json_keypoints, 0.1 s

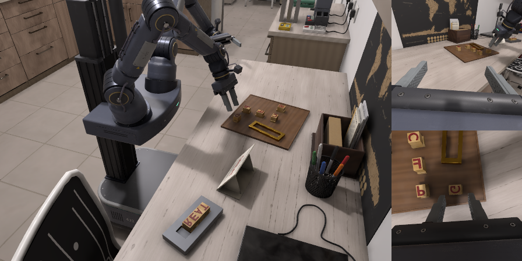R 453 -10 821, 42 -12 -90, -28 -96 0, 42. L 326 446 887, 71 -70 -7, -70 -71 -5, 110. Base. Camera 643 -1006 1450, -27 75 -60, 95 32 -1
{"right": {"points": [402.7, 5.3, 929.3, 461.3, 19.9, 821.1, 443.8, -39.3, 821.3]}, "left": {"points": [240.5, 530.3, 895.5, 280.0, 400.2, 883.7, 371.5, 492.4, 890.3]}, "base": [0.0, 0.0, 0.000]}

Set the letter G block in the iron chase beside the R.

{"right": {"points": [402.6, 9.6, 927.7, 462.0, 23.1, 819.8, 443.9, -35.9, 820.1]}, "left": {"points": [240.6, 530.4, 895.4, 280.1, 400.3, 883.5, 371.6, 492.4, 890.2]}}
